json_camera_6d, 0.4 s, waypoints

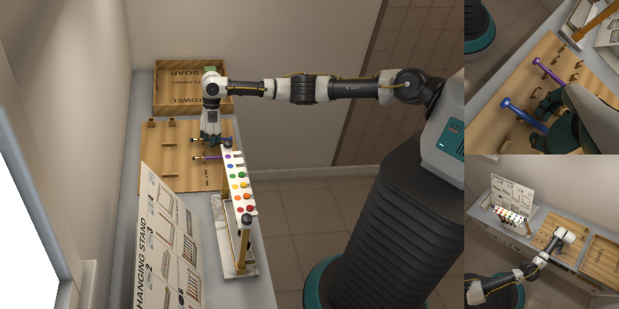R -71 -60 1502, -14 50 85, 10 86 -49, 25, tips 15 26 124, 24 67 125, 6 67 125, -10 40 66, -21 39 59. Base. Camera 1016, 6 -73 -68
{"arm": {"position": [-0.071, -0.060, 1.502], "rotation": [0.985, -0.017, 0.174, 0.102, 0.864, -0.493], "gripper": 0.025, "thumb": [0.015, 0.026, 0.124], "index": [0.024, 0.067, 0.125], "middle": [0.006, 0.067, 0.125], "ring": [-0.010, 0.040, 0.066], "little": [-0.021, 0.039, 0.059]}, "base": [0.000, 0.000, 0.000]}

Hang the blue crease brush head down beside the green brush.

{"arm": {"position": [-0.072, -0.061, 1.503], "rotation": [0.984, -0.012, 0.180, 0.099, 0.867, -0.488], "gripper": 0.014, "thumb": [0.015, 0.034, 0.124], "index": [0.024, 0.062, 0.125], "middle": [0.006, 0.060, 0.125], "ring": [-0.010, 0.041, 0.066], "little": [-0.021, 0.039, 0.059]}, "base": [0.000, 0.000, 0.000]}
